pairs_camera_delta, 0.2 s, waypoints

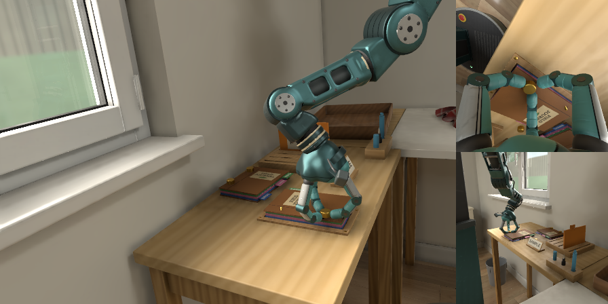R 194 134 713, 11 95 28, -92 -1 40, 23, tips 0 -21 135, 16 9 135, -17 10 134. Base. Camera 374, -12 -95 -28

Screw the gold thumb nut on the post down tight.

position x=+2 y=-1 z=+1 rotation rx=-3.0 ry=-27.1 rz=-8.5 grip=-1 thumb thumb_x=+0 thumb_y=-1 thumb_z=+0 index index_x=+0 index_y=+0 index_z=+0 middle middle_x=+1 middle_y=+0 middle_z=+0 | base forward=+0 left=+0 turn_left=+0.0
